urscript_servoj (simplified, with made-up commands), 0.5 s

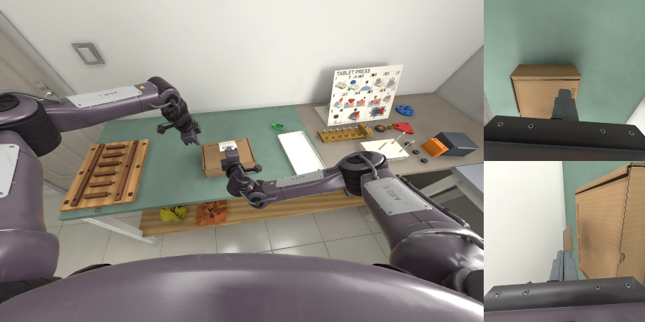R joints 64 17 -117 93 49 -62 -25, 570 54 156, 93 20 -30, -29 -6 -96, 0. L joints 95 35 -112 76 -59 7 53, 619 199 152, 19 -13 -97, 97 20 16, 0. Torso joints 813. Base. Head 0 54. Camera 131 2 694, 58 0 -82, 0 -100 0
right: servoj([1.1161, 0.3025, -2.0492, 1.6242, 0.8482, -1.0773, -0.4356])
right: rq_move(255)
left: servoj([1.6613, 0.6137, -1.9471, 1.3211, -1.0371, 0.1138, 0.9328])
left: rq_move(255)
set_torso([0.813])
set_base([0.000, 0.000, 0.0000])
set_head([-0.0003, 0.9482])

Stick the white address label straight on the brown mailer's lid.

right: servoj([1.1063, 0.2701, -2.0487, 1.5986, 0.8521, -1.0867, -0.4381])
right: rq_move(253)
left: servoj([1.6603, 0.5735, -1.9498, 1.2673, -1.0698, 0.1355, 0.9422])
set_base([0.000, 0.000, 0.0002])
